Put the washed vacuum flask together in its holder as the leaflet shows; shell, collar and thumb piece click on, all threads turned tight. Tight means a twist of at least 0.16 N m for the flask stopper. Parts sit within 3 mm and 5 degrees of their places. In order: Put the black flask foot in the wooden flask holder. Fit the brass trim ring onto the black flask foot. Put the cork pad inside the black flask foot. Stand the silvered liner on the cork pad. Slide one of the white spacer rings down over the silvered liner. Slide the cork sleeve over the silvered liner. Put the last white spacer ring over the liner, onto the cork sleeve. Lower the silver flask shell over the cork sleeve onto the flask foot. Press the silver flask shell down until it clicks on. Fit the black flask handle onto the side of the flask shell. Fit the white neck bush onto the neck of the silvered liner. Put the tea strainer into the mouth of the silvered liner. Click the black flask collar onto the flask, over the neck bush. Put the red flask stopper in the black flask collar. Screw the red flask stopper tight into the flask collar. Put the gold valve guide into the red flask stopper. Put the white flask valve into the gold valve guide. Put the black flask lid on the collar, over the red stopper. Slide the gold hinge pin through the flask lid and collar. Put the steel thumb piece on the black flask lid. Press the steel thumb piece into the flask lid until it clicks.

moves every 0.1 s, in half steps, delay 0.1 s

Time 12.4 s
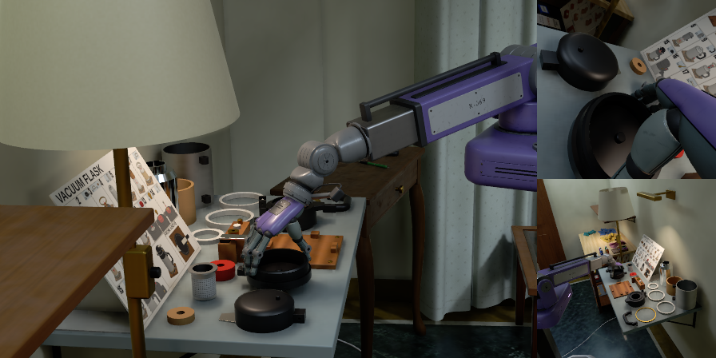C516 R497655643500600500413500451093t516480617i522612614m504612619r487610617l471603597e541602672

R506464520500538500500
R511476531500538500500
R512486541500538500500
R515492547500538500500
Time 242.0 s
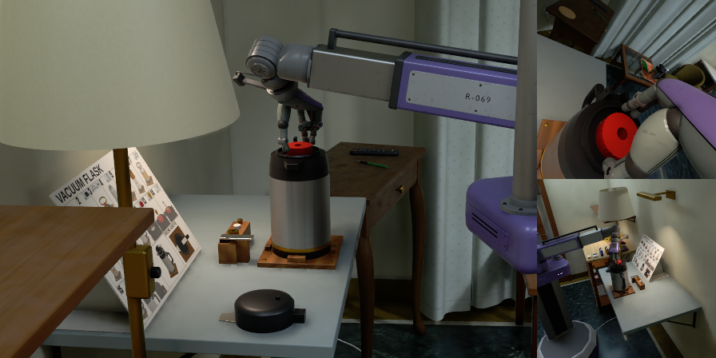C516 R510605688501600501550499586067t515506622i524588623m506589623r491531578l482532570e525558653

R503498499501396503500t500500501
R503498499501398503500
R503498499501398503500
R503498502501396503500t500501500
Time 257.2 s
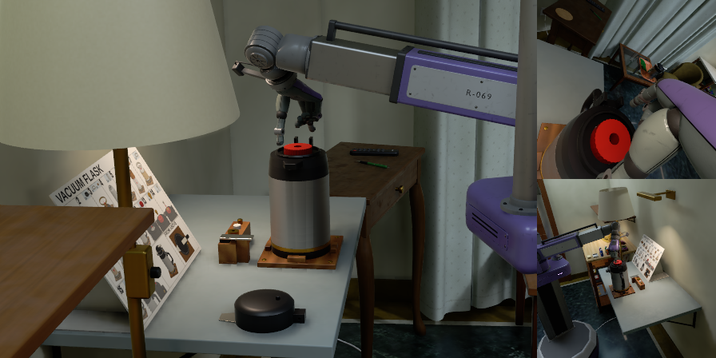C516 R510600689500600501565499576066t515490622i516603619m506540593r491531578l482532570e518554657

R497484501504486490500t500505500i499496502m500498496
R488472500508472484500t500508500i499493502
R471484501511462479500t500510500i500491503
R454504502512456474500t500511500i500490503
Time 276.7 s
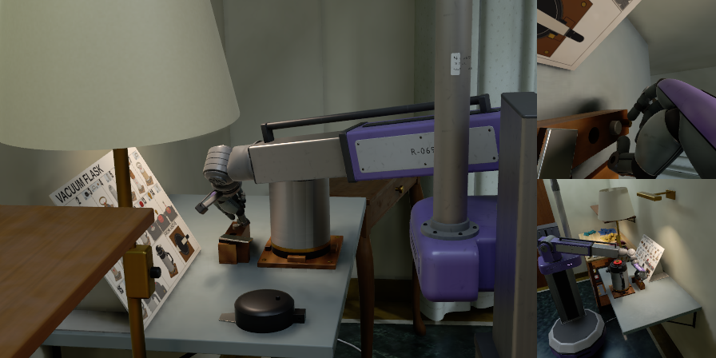C516 R476655704546585527450499587009t517528604i518568605m506536587r491531578l482532570e491605654

R503516499
R503512499
hold
hold
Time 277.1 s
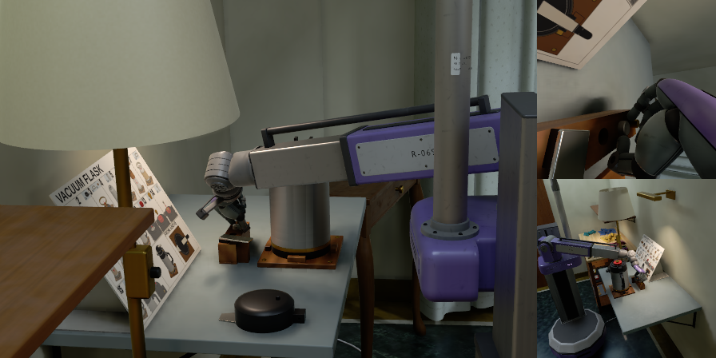C516 R476658704545585528450498587009t517528604i518568605m506536587r491531578l482532570e491608654

hold
Rt500503500i500497499
Rt500505500i500495499
R503500499
Ri500496499
Ri500496499
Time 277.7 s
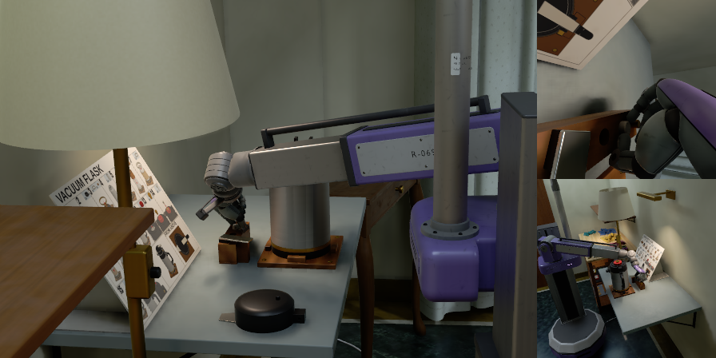C516 R476658704545585528450498587003t517532604i518564604m506536587r491531578l482532570e491608654

Rt500501500i500496499
Rt500498500i500499500
Rt501501499i501498499m500499498r500500498l501500499
Rt501503498i501497498m500498496r500499496l501499496
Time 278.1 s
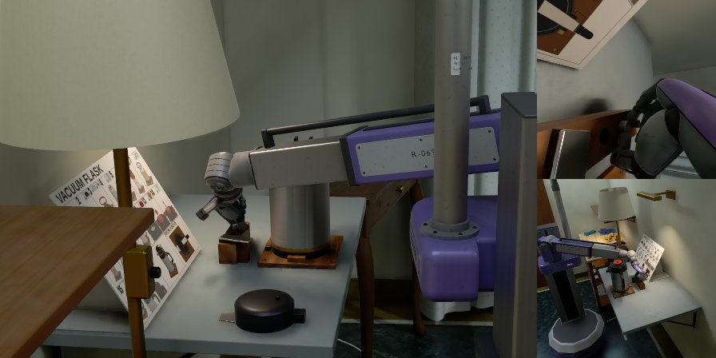C516 R476658704545585528450498587002t517532604i518562604m506536587r491531578l482532570e491608654

Rm500498496l502499496
Rt500504499i500495499m500498496r500499496l502499496
Rt500502500i500497500m500498496r500499496l502500496
Rt500501500i500498500m500498496r500499496l501500497
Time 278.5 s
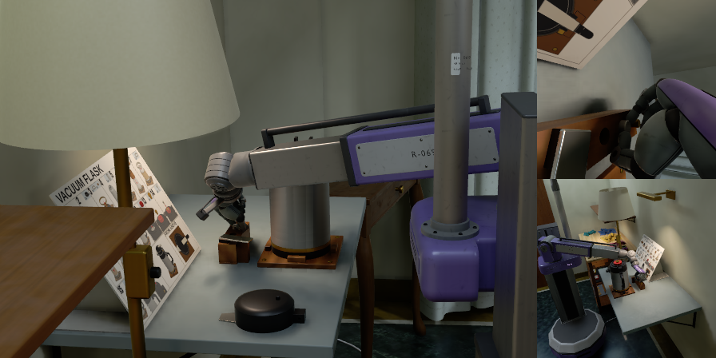C516 R476658704545585528450498587000t518533603i519561604m506534582r492530574l483531565e491608654

Rm500499496r500499496
Rt500502499i500497499r500500496l500500499
R502498501
R502490501t500503498i501496498m500500497r500500496l500500499
R502482501t500502498r500499496l500500498
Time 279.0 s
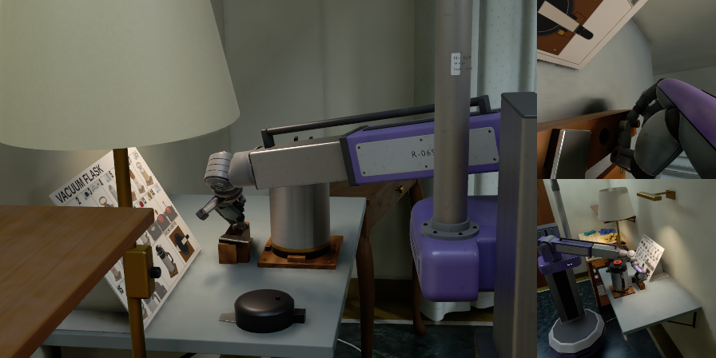C516 R476658704545585528450498587000t518533604i518562605m507533578r492530571l483531562e491608654

R501476498t500501499i501497499r500500497l501500500
R501476498m500501500r500500499l501501502
Rm500501502
R502494501r500501500
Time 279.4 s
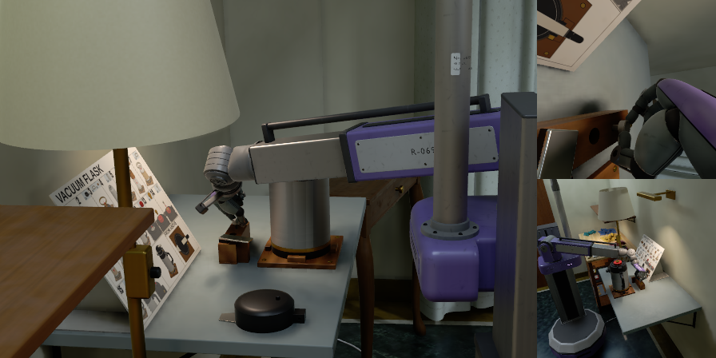C516 R476654704545585528450498587000t518534604i519562605m507533575r492529569l483531561e491604654

hold
hold
hold
R503490499
R503480499
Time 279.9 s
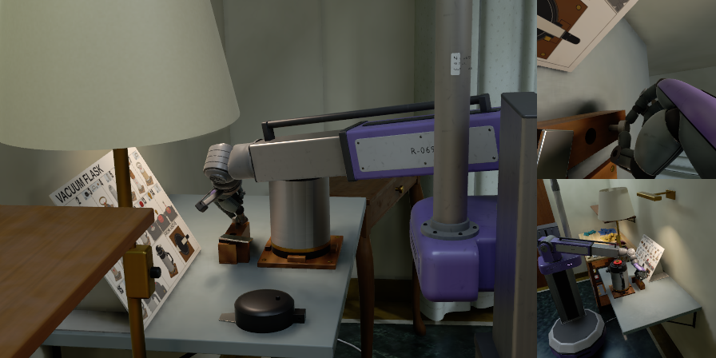C516 R476653704545585528450498587000t518534604i519562605m507533577r492530570l483531562e491604654

R501474498
R501470498500496500500
R503456499500484500500
R506440499500468500500
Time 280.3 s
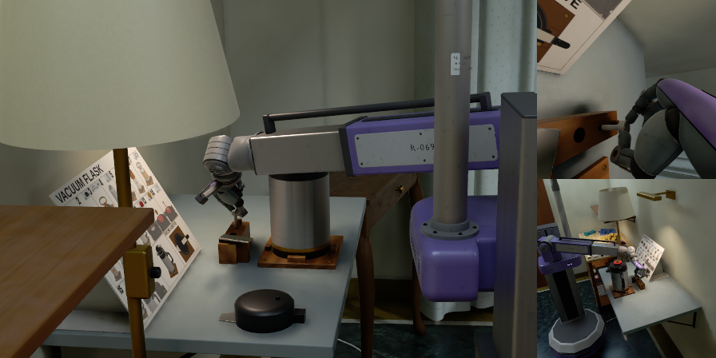C516 R475648704544585529448498585000t518534604i519562605m507533577r492530570l483531562e491601654

R507426500500454500500t500500499i500497498m500500501r499500500l500500502
R510420504500446500500t500501499r500500499
R513420509499444502500i501496497m500500499r500499498l500500501
R519424512499442502500t500502499i501496498m500500498r500499496l501500499
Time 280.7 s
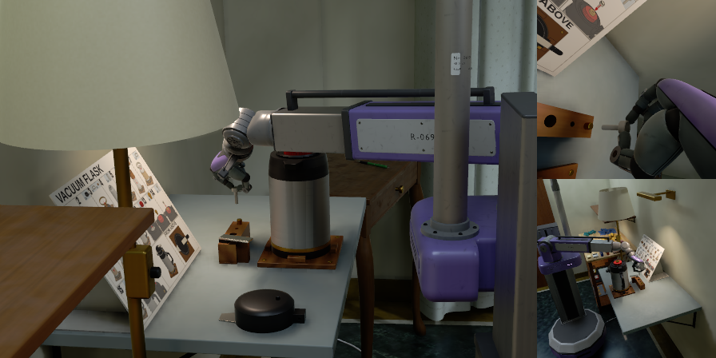C516 R476633705533585541423499564000t518533604i518562604m507533578r492530570l483531562e502589654

R521426511499442502500t500503499i501495498m500500496l501500498
R525424509499442502500m500499496r500499496l501500497
R532424502499444502500t500503498m500499496r500500496
R541426491499444502500t500505498i501494497m500499496r500500496l501500498
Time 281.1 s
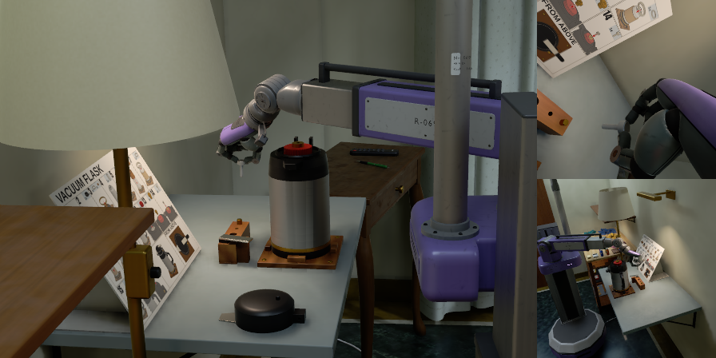C516 R480618707514585550404499529000t518533604i519561604m507533574r492529567l483531559e518576659

R553426477499442502500
R564428467499442502500
R575428457497444501500
R581430452498446499500
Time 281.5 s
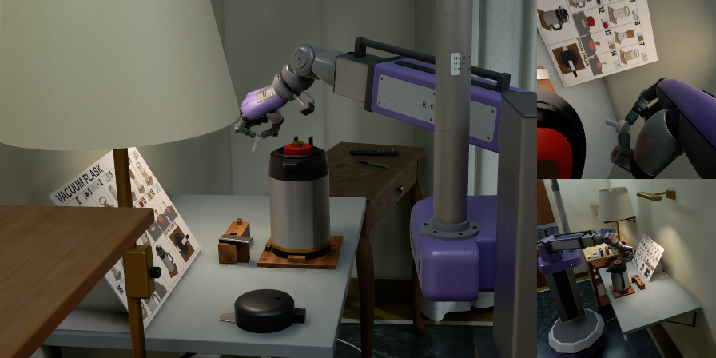C516 R492601701490585551401498484000t518533605i519559603m507532570r492529565l483531557e540561663

R583432448498446499500t500505497i500497499r499500498
R578440452497448501500
R560470465497452501500
R540502478497458498500
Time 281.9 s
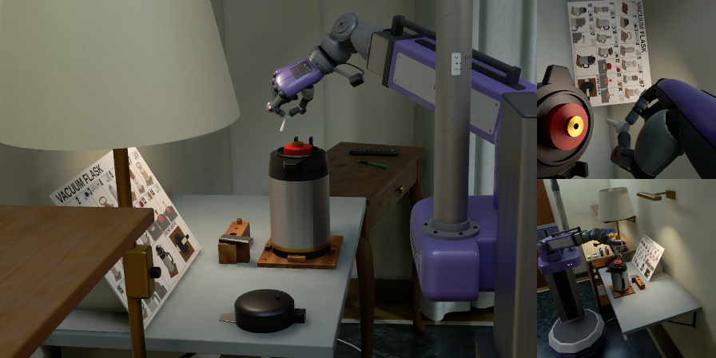C516 R505590692474585546411498454000t518534605i519560604m507532570r492529565l483531557e553553664

R521526490497472498500
R508532495497486498500
R503522499i500498499
Rt500502497i500499500m500500502r500501499l500500502
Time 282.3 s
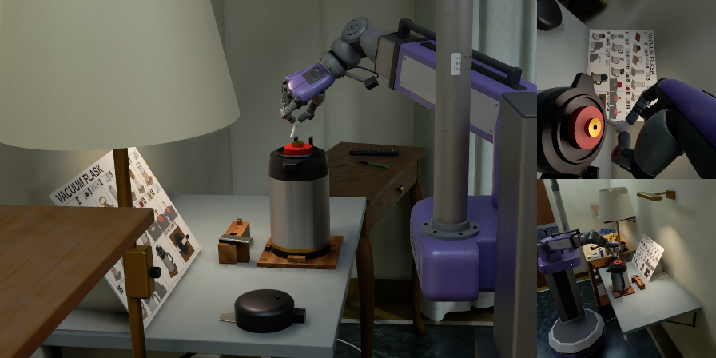C516 R508595690467586540421498439000t518534605i519560604m507532570r492529565l483531557e558555668

R503500499500500500500m500501504r500501501l501500504
Rt500502497m500501506r500501503l501500505
Rr500500503
R501498498503500495500
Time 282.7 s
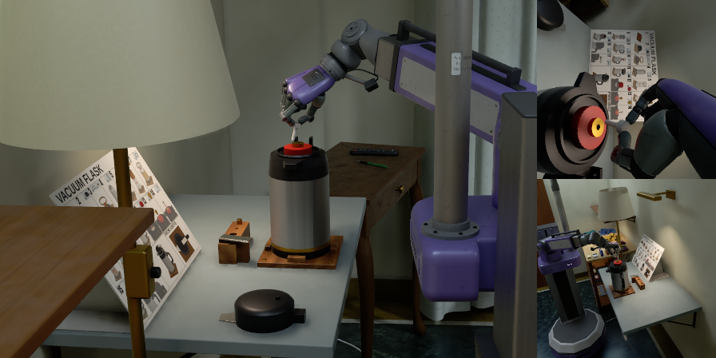C516 R508596690467586540421498439000t518534604i518561605m507533575r492530568l483531560e558556668

R501500498509500482500
R502500497514500471500m500501502r499500500l500500502
R500500496517500466500
R500498496518500469500
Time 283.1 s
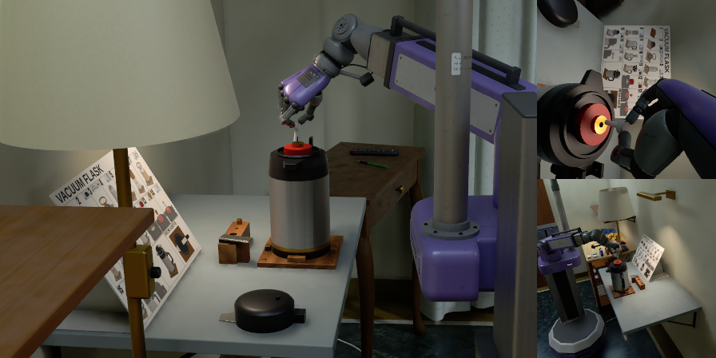C516 R509596690480587546422514439000t518534604i518561605m507533577r492529569l483531562e553554666

R501498498514500474500
R501500498510500480500t500503498i501496499
R501500498506500487500t500502498i501497499
R502500497504500493500
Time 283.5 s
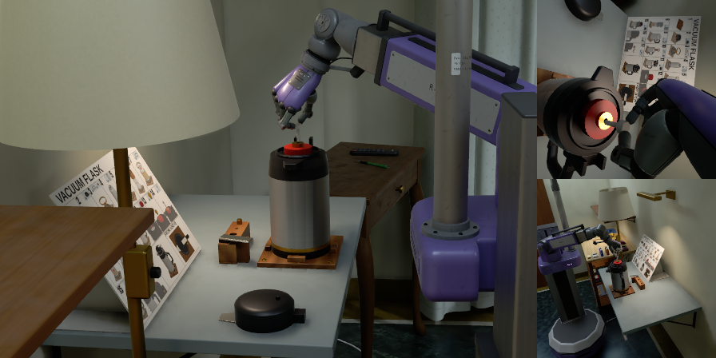C516 R509596690494584554426532441000t518534604i519561605m507534578r492529570l482531562e546550663

R503504499
R503504499
hold
hold
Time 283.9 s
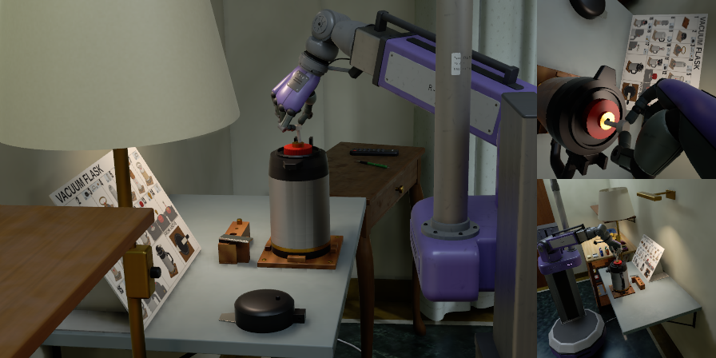C516 R509597690496584555427535442000t518534604i519561605m507534578r492529570l482531562e544550662

R503496499
R503494499
hold
hold
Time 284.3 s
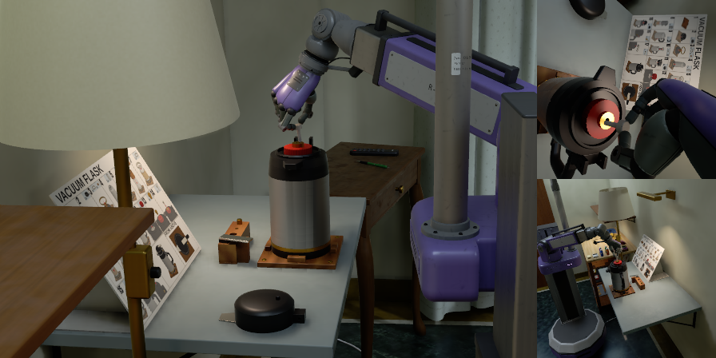C516 R509597690496584555427535442000t518534604i519561605m507534578r492529570l482531562e544550662

hold
R503496499494500510500
R502496501491500518500
R503498502490500520500
R504500500493500515500
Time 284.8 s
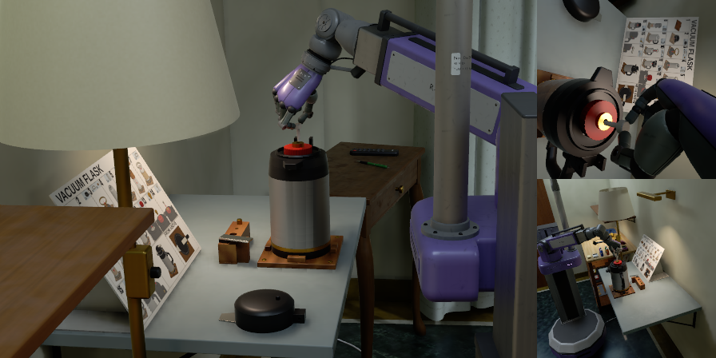C516 R509596690489585551424526440000t518534604i519561605m507534578r492529570l482531562e548551664

R503502499
R503506499
hold
hold
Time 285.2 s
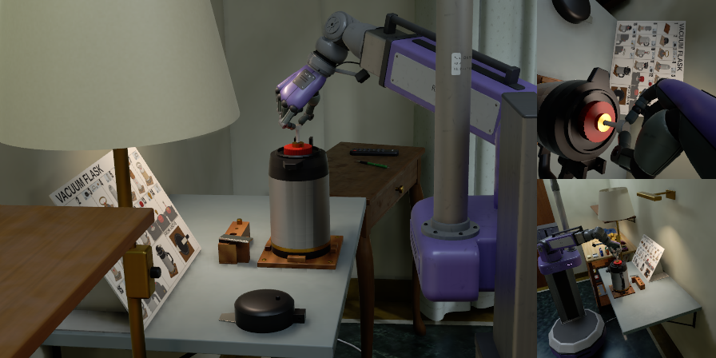C516 R509597690485586549423521440000t518534604i519561605m507534578r492529570l482531562e550552664

hold
R501506498502502501500
R502514497502504504500
R504522498
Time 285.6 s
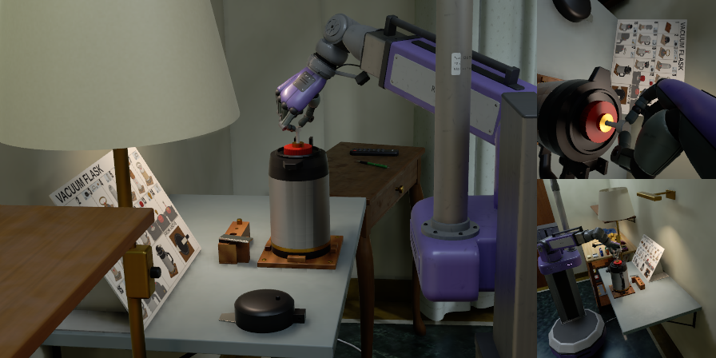C516 R509598690485585550422521441000t518534604i519561605m507534578r492529570l482531562e550553664

R503522499
R503520499
R501516498
R503508499
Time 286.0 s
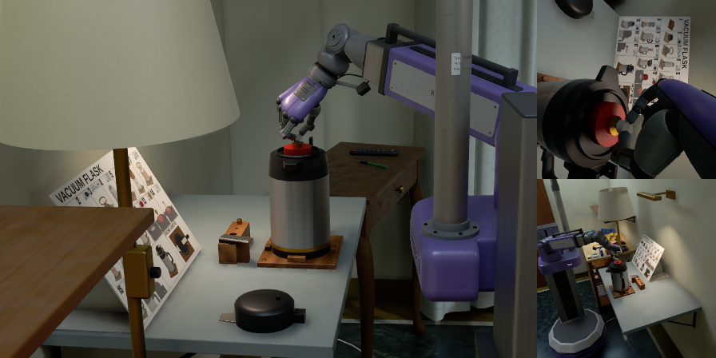C516 R509603690485585550422521441000t518534604i519561605m507534578r492529570l482531562e551557663

hold
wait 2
Rt500501499i500498499r500500499
Rt501500500i500499500r500499500l500500499
Rt500499500i500501500r499500500l499500500
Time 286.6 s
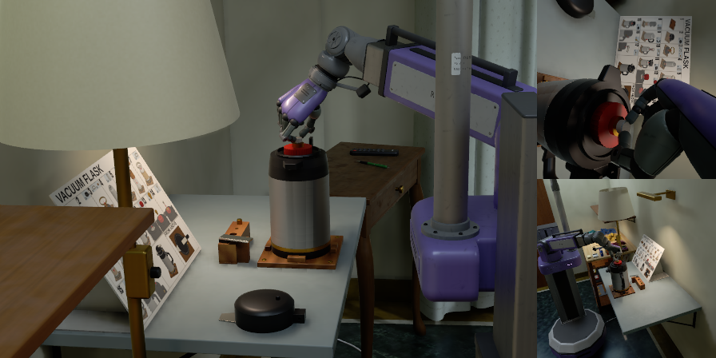C516 R509604690485585550422521441000t518534604i519561605m507534578r492529570l482531562e551558663

Rr500501500l501500500
Rt499498499i500502500r500501500l500500501
Rt500498500
Rt500495501i499505501m500500502r500500501l500500502
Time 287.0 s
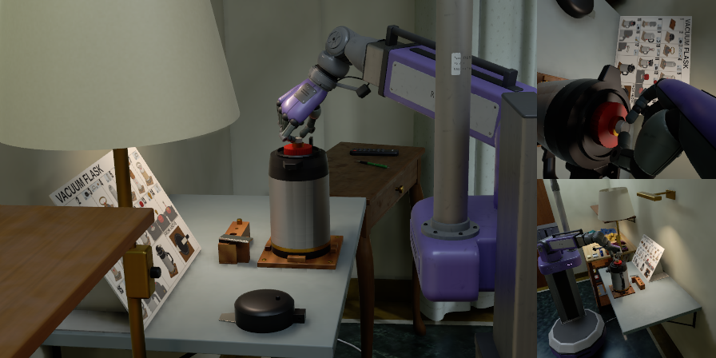C516 R509604690485585550422521441000t518533604i519563605m507534578r492530570l482530562e551558663

Rt500496500i499504500m500501505r500501503l501501502
Rm500502507l500502504
Rr500501503l500502504
R501492498r500501503l500501504
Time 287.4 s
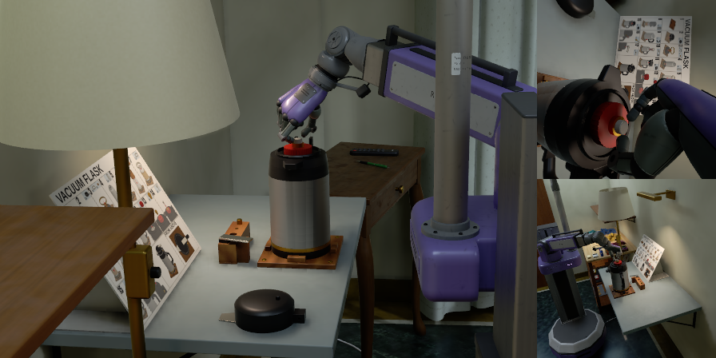C516 R509604690485585550422521441008t518528604i518567605m507535583r492531573l482532565e551558663

R501478498m499501502
R503464499r500500502
R503456499r500500502l500501502
R503456499m500500501
